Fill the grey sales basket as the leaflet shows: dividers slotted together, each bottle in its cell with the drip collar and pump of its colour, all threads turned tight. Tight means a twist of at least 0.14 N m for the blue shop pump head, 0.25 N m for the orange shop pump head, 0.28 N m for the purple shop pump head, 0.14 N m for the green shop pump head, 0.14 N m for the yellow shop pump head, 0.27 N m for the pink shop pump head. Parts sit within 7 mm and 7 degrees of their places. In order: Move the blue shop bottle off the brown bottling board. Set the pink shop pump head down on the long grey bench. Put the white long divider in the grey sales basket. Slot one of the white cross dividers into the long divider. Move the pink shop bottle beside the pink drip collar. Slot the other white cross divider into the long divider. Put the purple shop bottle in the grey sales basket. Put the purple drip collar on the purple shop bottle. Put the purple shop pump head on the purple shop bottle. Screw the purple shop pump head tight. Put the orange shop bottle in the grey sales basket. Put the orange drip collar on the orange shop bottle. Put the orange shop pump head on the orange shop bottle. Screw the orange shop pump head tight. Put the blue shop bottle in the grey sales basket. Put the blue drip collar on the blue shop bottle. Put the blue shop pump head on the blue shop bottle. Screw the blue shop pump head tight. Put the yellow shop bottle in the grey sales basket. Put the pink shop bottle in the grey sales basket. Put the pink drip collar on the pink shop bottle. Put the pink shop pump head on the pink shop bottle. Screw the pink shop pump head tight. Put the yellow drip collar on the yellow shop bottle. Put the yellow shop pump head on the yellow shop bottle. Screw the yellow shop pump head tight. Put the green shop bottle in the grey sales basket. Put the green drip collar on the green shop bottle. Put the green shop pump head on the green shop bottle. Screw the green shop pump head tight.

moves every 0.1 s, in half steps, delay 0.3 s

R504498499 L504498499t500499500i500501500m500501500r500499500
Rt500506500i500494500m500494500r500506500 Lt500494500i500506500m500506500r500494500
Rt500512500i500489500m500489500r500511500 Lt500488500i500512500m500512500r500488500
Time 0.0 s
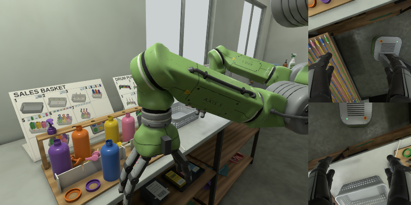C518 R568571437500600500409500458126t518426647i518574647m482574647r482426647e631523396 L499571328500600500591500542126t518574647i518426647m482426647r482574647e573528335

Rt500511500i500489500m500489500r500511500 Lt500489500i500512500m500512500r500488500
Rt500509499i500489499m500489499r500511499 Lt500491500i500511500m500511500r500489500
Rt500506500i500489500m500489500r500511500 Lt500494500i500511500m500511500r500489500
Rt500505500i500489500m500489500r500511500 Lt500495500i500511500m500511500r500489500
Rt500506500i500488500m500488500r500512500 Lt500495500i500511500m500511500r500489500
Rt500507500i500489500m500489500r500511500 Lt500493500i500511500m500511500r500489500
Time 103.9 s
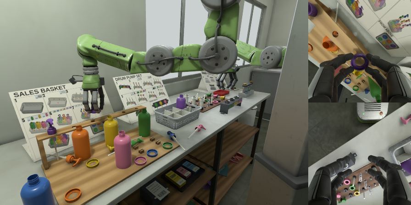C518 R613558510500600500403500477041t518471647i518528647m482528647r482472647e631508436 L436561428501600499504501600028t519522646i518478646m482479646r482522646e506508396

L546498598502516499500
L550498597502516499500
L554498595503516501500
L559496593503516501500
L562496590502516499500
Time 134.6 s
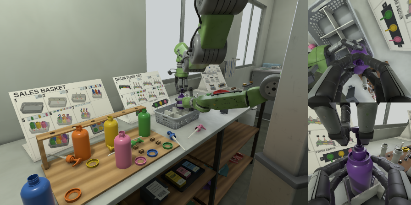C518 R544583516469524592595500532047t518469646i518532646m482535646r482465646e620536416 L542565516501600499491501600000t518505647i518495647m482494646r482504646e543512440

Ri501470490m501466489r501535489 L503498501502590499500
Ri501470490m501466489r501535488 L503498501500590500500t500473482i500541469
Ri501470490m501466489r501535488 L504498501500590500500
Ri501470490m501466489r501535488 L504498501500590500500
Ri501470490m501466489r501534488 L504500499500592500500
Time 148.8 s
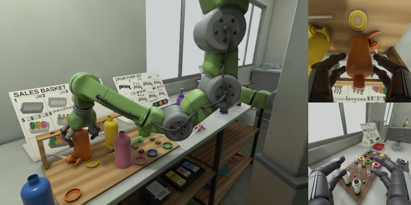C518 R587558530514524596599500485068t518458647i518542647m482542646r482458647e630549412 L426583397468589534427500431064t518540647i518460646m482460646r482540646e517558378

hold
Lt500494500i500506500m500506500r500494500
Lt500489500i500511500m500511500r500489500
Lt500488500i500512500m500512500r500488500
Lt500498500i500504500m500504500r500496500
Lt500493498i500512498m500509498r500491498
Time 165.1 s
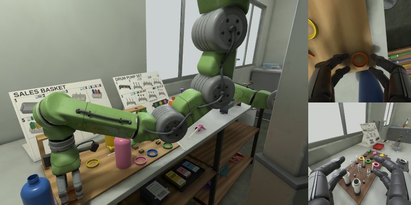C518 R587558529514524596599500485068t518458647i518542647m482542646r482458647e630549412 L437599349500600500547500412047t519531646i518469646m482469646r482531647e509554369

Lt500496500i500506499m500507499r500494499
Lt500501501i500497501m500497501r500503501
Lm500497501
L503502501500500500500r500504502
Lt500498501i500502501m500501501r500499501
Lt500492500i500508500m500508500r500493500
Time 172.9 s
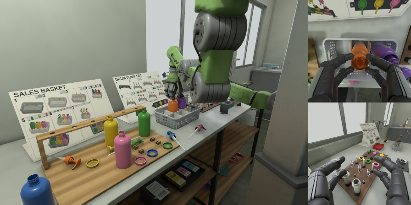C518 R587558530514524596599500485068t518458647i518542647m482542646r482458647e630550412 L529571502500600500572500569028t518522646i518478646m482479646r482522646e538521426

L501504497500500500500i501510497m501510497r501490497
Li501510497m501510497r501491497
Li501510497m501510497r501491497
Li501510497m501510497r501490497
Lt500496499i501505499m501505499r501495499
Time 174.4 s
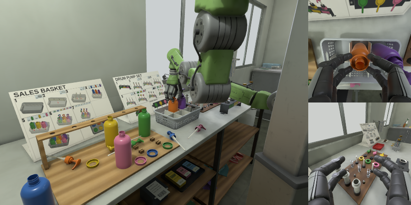C518 R587558530514524596599500485068t518458647i518542647m482542646r482458647e630550412 L529573501500600500573500569038t519527647i518473646m482474647r482527647e538523426

L499462498
L480454486503500501500
Re499498503 L445464465506498504500e483502472
Re499496503 L418476451508496504500e477522459
L410480445510496503500
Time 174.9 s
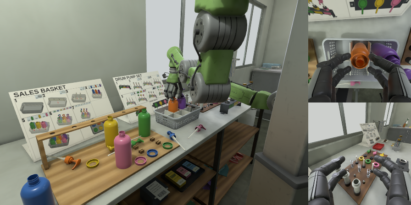C518 R587558530514524596599500485068t518458647i518542647m482542646r482458647e630550412 L528568501500600501573500569041t519528647i518471646m482472647r482528647e538520425

L409484442510498505500
L410488439508498505500
L413492436504496505500
L417496434501492504500
L417498430499492504500
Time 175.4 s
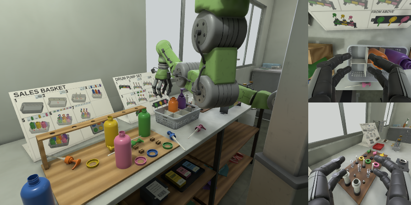C518 R587558529514524596599500485068t518458647i518542647m482542646r482458647e630549412 L506562488496599510571496570041t519528647i518471646m482472647r482528647e532524411

L420500427497492503500
L422500426497492503500
L422500426497492503500
L422500426497492503500
L424500425497492503500
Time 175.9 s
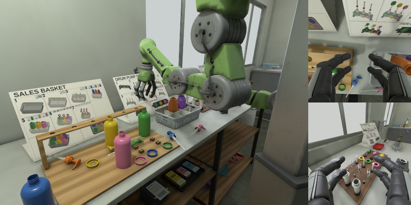C518 R587558530514524596599500485068t518458647i518542647m482542646r482458647e630549412 L483561470493599511566496575041t519528647i518471646m482472647r482528647e527528403

L425500423499492504500
L427498422499492504500
L431498421498492505500
L434498418498492507500
L437500414498490507500
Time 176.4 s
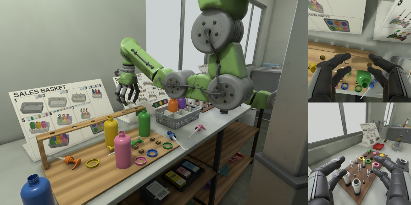C518 R587558530514524596599500485068t518458647i518542647m482542646r482458647e630549412 L461562449490599510561498579041t519528647i518471646m482472647r482528647e521529397

L439498414498490507500
L439498414498490507500
L441498413498490507500
L447500413498490507500
L453504413498490511500
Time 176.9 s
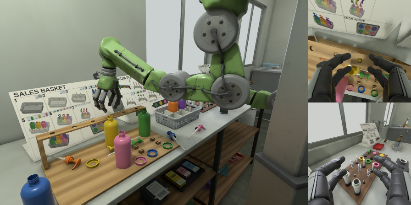C518 R587558529514524596599500485068t518458647i518542647m482542646r482458647e630549412 L442562426484598508554502584041t519528647i518471646m482472647r482528647e516529391

L464508413499490515500
L475510413501490521500
L481514413500490523500
L486518416501488525500
L491530429502488529500
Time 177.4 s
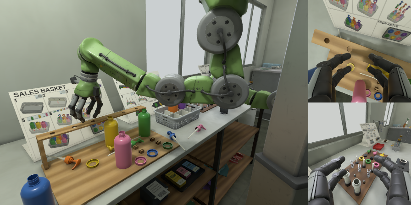C518 R587558530514524596599500485068t518458647i518542647m482542646r482458647e630549412 L428563402474596506545507589041t519528647i518471646m482472647r482528647e515534384

L496550448502488535500
L499564475504490539500
L501568497505492537500
L498564511503494526500
L490558520503498514500
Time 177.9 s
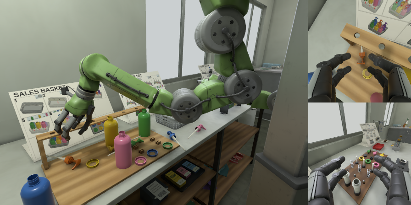C518 R587558529514524596599500485068t518458647i518542647m482542646r482458647e630549412 L424573384449586504533515593041t519528647i518471646m482472647r482528647e531548379

L484550521
L481540513
L486526507
hold
hold
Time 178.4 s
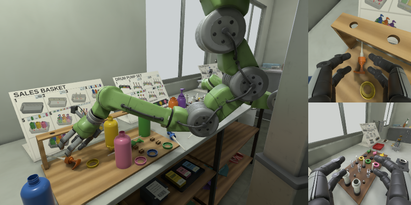C518 R587558530514524596599500485068t518458647i518542647m482542646r482458647e630549412 L421588388436577504527517595041t519528647i518471646m482472647r482528647e536555379

hold
hold
hold
hold
hold
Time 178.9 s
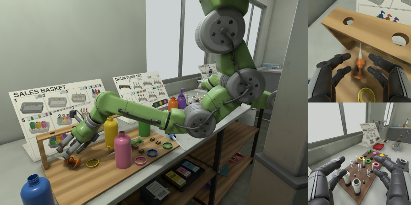C518 R587558530514524596599500485068t518458647i518542647m482542646r482458647e630549412 L419591388436576504527517595041t519528647i518471646m482472647r482528647e535556379

L494506502498498494500t500498499i500503499m500503499r500497499
L487516505497496491500t500494498i500508498m500509498r500491498
L482522502t500498500i500502500m500502500r500498500
L481524500501498497500t500496499i500506499m500506499r500494499
L485520499t500503501i500497501m500496501r500504501
L489514500500500500500
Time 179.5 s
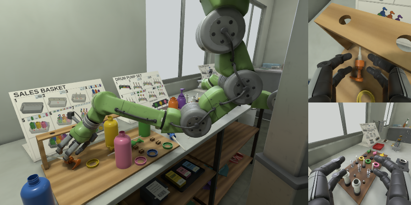C518 R587558530514524596599500485068t518458647i518542647m482542646r482458647e630549412 L417594389439579502526518595032t519524645i518476645m482477645r482523645e531555380

Lt500503501
L501500497
Lr500503501
hold
Lt500498500i500502500m500502500r500499501
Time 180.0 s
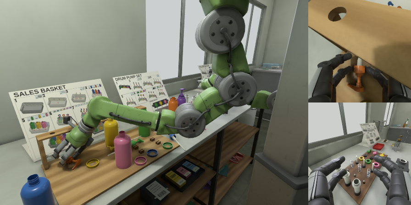C518 R587558530514524596599500485068t518458647i518542647m482542646r482458647e630549412 L414598389439580502526517595037t519527646i518474646m482473646r482525646e528556380

Lt500495500i500504500m500504500r500497501
Lr500496500
Lt500495500i500504500m500504500r500496500
Lt500496500i500504500m500504500r500496500
Lt500497499i500504499m500504499r500496499
Lt500489497i500516495m500516495r500484495
Lt500482493i500526489m500527489r500473489
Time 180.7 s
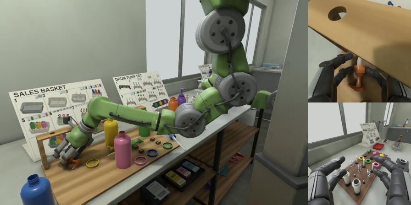C518 R587558530514524596599500485068t518458647i518542647m482542646r482458647e630549412 L414598389440580502526517595027t519521646i518478646m482478646r482522646e528556380

Lt500484493i500524489m500527488r500473488
Lt500508503i500489505m500501501r500500501
L504496499i500485507
L511488494t500510504
L519482487500502500500m500503500r500499501
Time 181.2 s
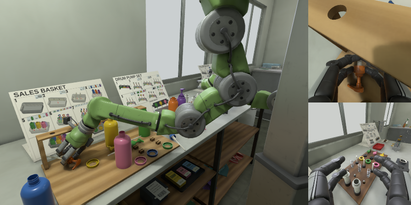C518 R587558530514524596599500485068t518458647i518542647m482542646r482458647e630549412 L414598389440580502526517595000t518509643i518496641m482480646r482519646e528556380

L530482476
L539486467m500504499
L543488459r500497499
L544492456m500504499r500496499
L542494457m500504499
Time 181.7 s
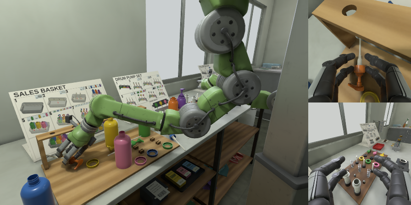C518 R587558530514524596599500485068t518458647i518542647m482542646r482458647e630549412 L420595384440580503527517595021t519519646i518482647m482479647r482521648e534556379

L541496460500498500500r500495499
L528496460500490500500m500505498r500495498
L514494463500480500500
L502494470500476500500r500495498
L494496479498478501500r500494498
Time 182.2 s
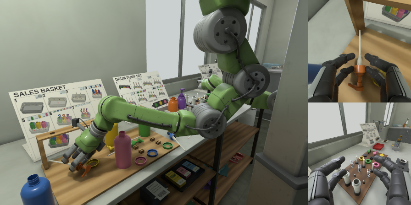C518 R587558529514524596599500485068t518458647i518542647m482542646r482458647e630549412 L430593373439579501524517596021t519519646i518482647m482480647r482521648e544556379

Lm500505498
L499498496500496500500m500506498
Lr500494498
hold
L504502499r500493498
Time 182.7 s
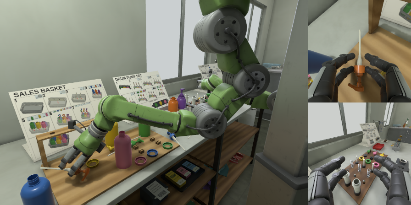C518 R587558530514524596599500485068t518458647i518542647m482542646r482458647e630549412 L429592368440579492510517598021t519519646i518482647m482480647r482520647e543556379

L504512499499502498500m500507498
L504522499501504496500
L502522499r500493498
L500514500
L502506499m500508498r500492498
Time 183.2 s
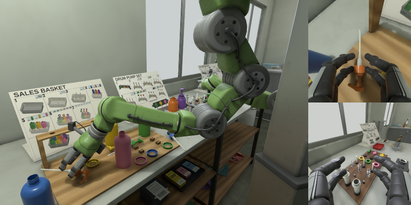C518 R587558530514524596599500485068t518458647i518542647m482542646r482458647e630549412 L430595368441580493511517598021t519519646i518482647m482480647r482520647e542556379

hold
hold
hold
Lt500506500i500494500m500502499r500498498
Lt500508500i500491500m500499499r500501498
Lm500498499r500503498
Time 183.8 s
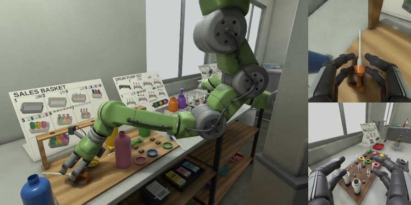C518 R587558529514524596599500485068t518458647i518542647m482542646r482458647e630549412 L429597368441581493512517598021t519519646i518482647m482480647r482520647e543556379

Lm500497499r500503499
Lm500497499r500504500
Lm500496500r500504501
L502488499m500496501
L502470499r500502501
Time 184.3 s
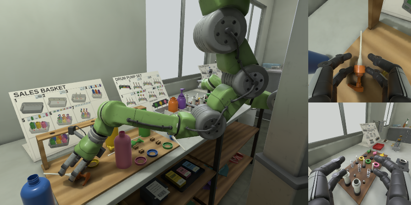C518 R587558529514524596599500485068t518458647i518542647m482542646r482458647e630549412 L429597368441581493512517598038t519527647i518473647m482477646r482523645e543556379

L502460499
L502462499
L502474499
L501486497
hold
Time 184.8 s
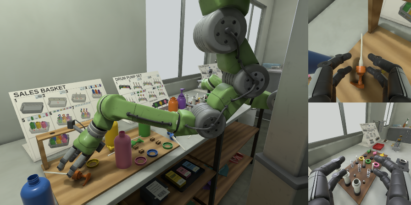C518 R587558529514524596599500485068t518458647i518542647m482542646r482458647e630549412 L429591368441580493512517598038t519527647i518473647m482473647r482527646e542555379

hold
hold
R502496499 L502496499
R502484499e500486500 L502484499e500482500
R504468499e500468500 L502468499e500464500
R503456497e500456500 L502456499e500454500
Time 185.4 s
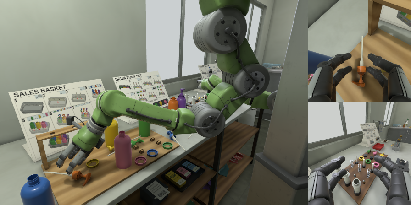C518 R587558530514524596599500485068t518458647i518542647m482542646r482458647e630549412 L429589368441581493512517598038t519527647i518473647m482473647r482527646e541554379

R503450497e500452500 L504448499e500454500
R502444499e498452501 L504444499e498452501
R502448499e498454501 L501448497e498454501
R502454499e500456500 L502454499e498456501
R501456497e500456500 L502456499e500456500
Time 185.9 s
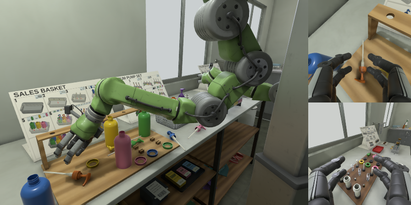C518 R587546530514524596599500485068t518458647i518542647m482542646r482458647e630538413 L429576368441581493512517598038t519527647i518473647m482473647r482527646e541543379

R504456499e500456500 L502456499e500456500
R504458499e500456500 L501458497e500456500
R504468499e500458500 L501466497e502458499
R501482497 L504482499e502474499
hold
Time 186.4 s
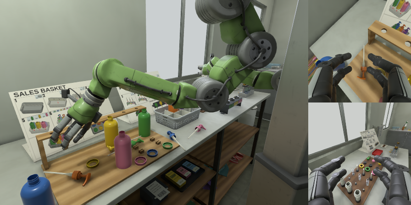C518 R587535530514524596599500485068t518458647i518542647m482542646r482458647e630528413 L429565368441581493512517598038t519527647i518473647m482473647r482527646e541533379

L502498499
hold
hold
L504498499500498500500
L506500498508488497500
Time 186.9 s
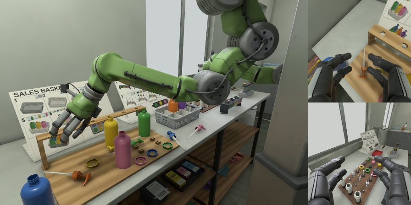C518 R587532529514524596599500485068t518458647i518542647m482542646r482458647e630523412 L429562368441581493512517598038t519527647i518473647m482473647r482527646e542527379

L509502497515476495500
L511504496523464492500
L514508497531454491500
L514512497533448490500
L513514495530446489500
